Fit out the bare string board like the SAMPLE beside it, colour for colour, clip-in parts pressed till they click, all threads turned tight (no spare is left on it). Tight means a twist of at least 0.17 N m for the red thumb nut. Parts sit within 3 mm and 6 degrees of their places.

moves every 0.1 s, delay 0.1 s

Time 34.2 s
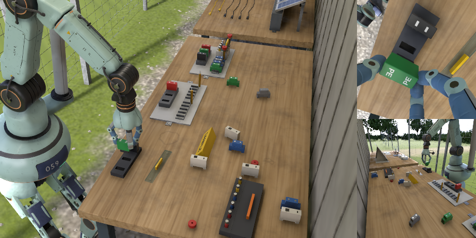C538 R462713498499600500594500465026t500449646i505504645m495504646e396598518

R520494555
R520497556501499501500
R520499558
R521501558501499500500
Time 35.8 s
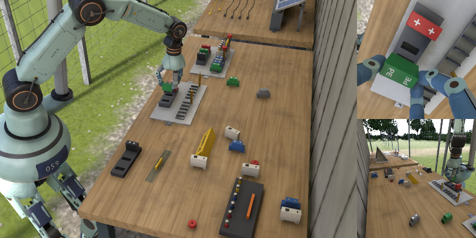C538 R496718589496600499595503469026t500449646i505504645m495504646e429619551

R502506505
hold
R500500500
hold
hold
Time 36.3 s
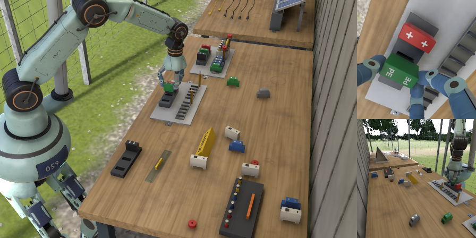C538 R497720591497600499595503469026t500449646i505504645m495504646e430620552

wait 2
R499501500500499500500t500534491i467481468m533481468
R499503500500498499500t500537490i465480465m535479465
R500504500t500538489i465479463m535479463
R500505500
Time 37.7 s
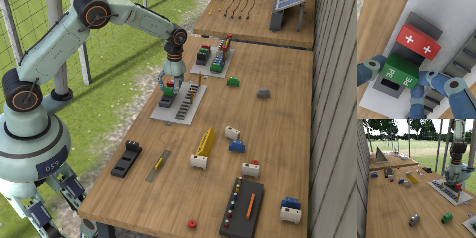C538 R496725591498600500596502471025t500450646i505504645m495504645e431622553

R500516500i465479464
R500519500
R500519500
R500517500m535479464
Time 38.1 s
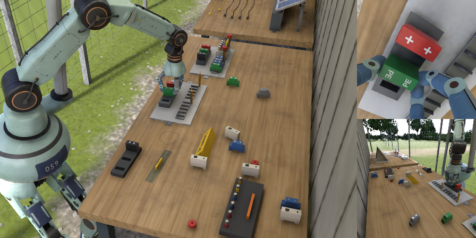C538 R496726591497600500596503471025t500450646i505504645m496504645e432622553

R500512500
R500508500
R500505500
R500503500
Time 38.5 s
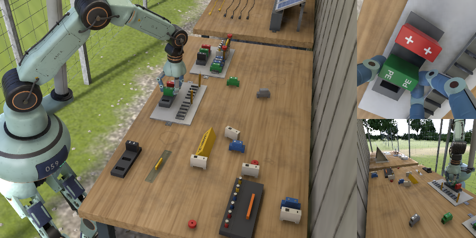C538 R496726591497600500596503471025t500450646i505504645m496504645e432622553

R500502500
hold
hold
Rt500489501i494496495m505495495
Rt500478498i508504501m491504501
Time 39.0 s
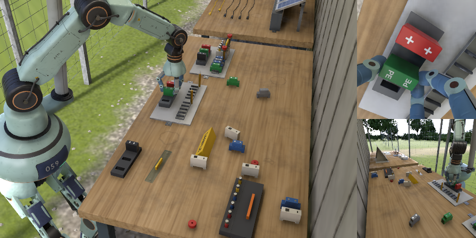C538 R496726591497600500596503471026t500449646i505504645m495504645e432622553

Rt500474496i508504501
Rt500482497
Rt500502501
Rt500510503
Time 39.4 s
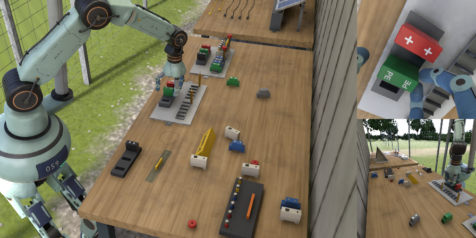C538 R496727591497600499596502471053t500425643i512507646m488507646e432622553

Rt500510503
hold
hold
R501498500
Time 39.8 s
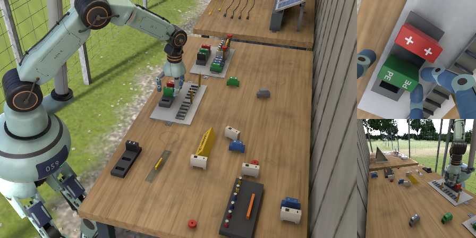C538 R496727591498600499596502471047t500436647i513508646m487508646e432622553

R502496499
R501490497
R500484492
R498481475
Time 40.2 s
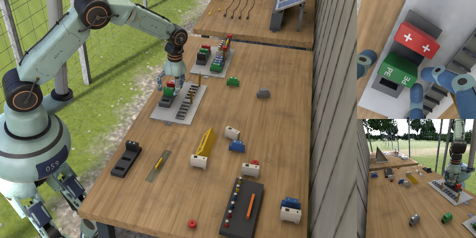C538 R497723590498600499596502471047t500436647i513508646m487508646e430620551

R497483457500501500500
R497488445
R496495440500501500500
R493499440500501500500
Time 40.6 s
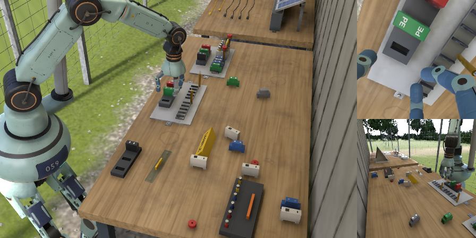C538 R495717570498600500595502470047t500436647i513508646m487508646e425613540

R489500441499502500500
R485501441499502500500
R481501442
R476501445499501499500
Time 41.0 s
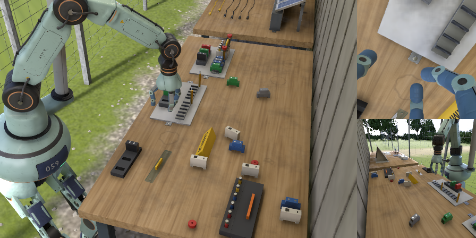C538 R489717545499600500595501468047t500436647i513508646m487508646e417607529

R472501447499502499500
R469500448
R467500450499501500500
R469501456
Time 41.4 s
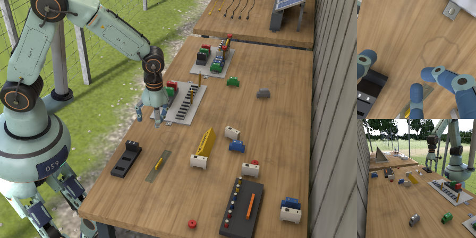C538 R476718522500600500594500466047t500436647i513508646m487508646e406601521

R473501461
R481500472
R489500483
R495500493
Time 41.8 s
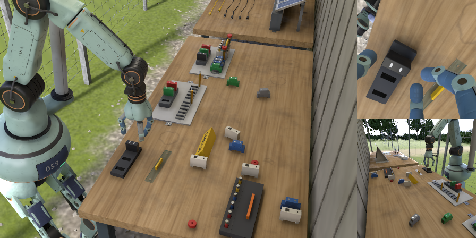C538 R466718507500600500594500466047t500436647i513508646m487508646e400599518

hold
R500500500500501500500
hold
hold
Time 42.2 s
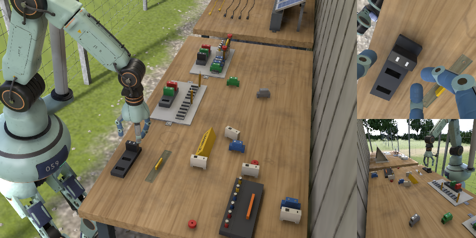C538 R465718506500600500594500465047t500436647i513508646m487508646e399599518

R501505500
R501511500
R500518500500499501500
R500520500
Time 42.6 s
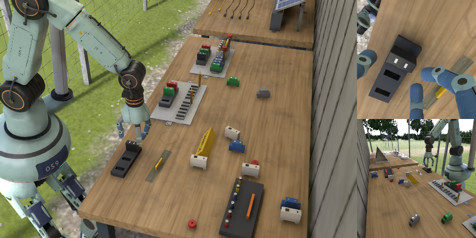C538 R465721506500600500594500465047t500436647i513508646m487508646e402600518

R500517500
R500511500
R499506500
hold
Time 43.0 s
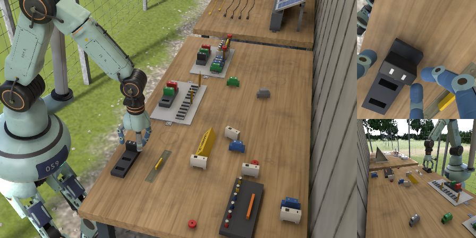C538 R465728506499600500594501466047t500436647i513508646m487508646e406602517

hold
hold
Rt500511500i496498500m504498500
hold
Rt500509500i496498500m504498500
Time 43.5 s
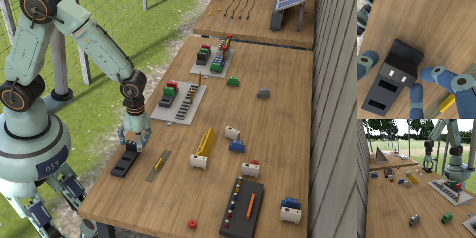C538 R465728506499600500594501466038t500444647i511506647m489507646e406602517

Rt500506500i496497500m504497500
Rt500505500i496497500m504497500
Rt500499500i496497500m504497500
Rt500501500i498499499m501499499
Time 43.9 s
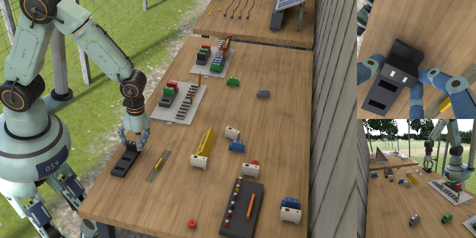C538 R465728506499600500594501466031t500447647i508505647m492505647e406602517

Rt500510499i490494493m510494493
Rt500521497i481489485m519489485
Rt500527495i476485480m525486480
Rt500525496m524486481
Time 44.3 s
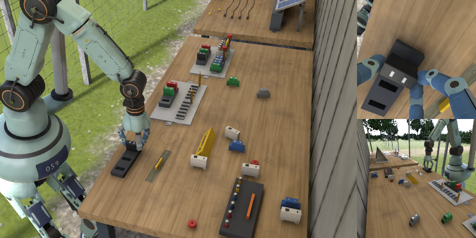C538 R465728506499600500594501466026t500449646i505504645m495503645e406602517

Ri476486480
Rt500525495
R500498500
R500497500
R500495500
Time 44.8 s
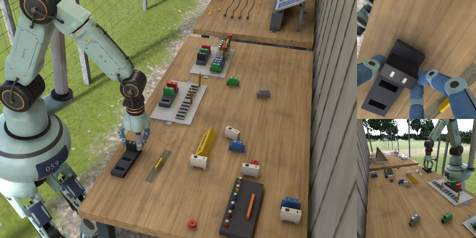C538 R465727506499600500594501466026t500450646i505504645m495504645e405602517

R501494500
R501493500i476485481
R500492500
R499492500
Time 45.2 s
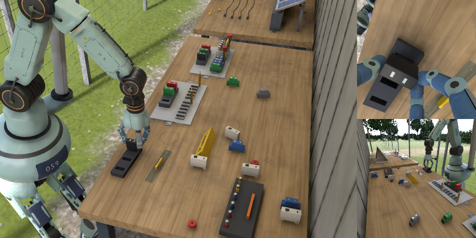C538 R465724506499600500594501466026t500450646i505504645m495504645e404601517

R500493500
R500496500
hold
R500500500
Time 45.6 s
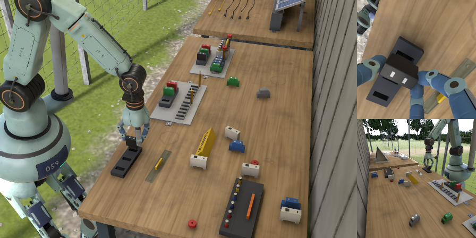C538 R465722506499600500594500466026t500450646i505504646m495504645e402600518

hold
R501499501
R502495506
R505492514
R510492529
R516494544500499500500
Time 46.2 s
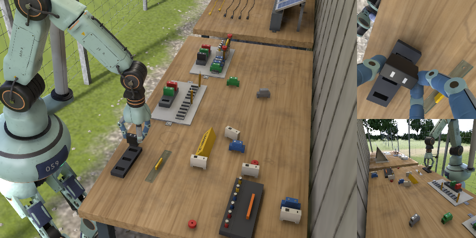C538 R467720511499600500594500466026t500450646i505504646m495504645e402600520

R519496552500498500500
R520497556501498500500
R520498557501498501500
R520499557501498501500
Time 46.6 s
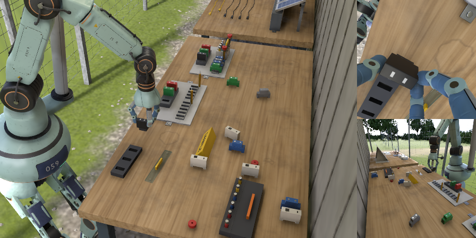C538 R476718536499600499595501468026t500450646i505504646m495504645e409602526

R521499557501498500500
R520498557501498500500
R520498556501498500500
R520498555
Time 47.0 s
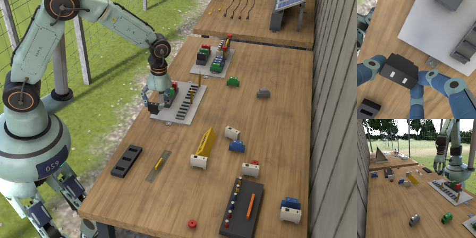C538 R485717558498600499596502471026t500450646i505504646m495504645e418608536

R518500550501499500500
R515503542
R510506528
R506507515
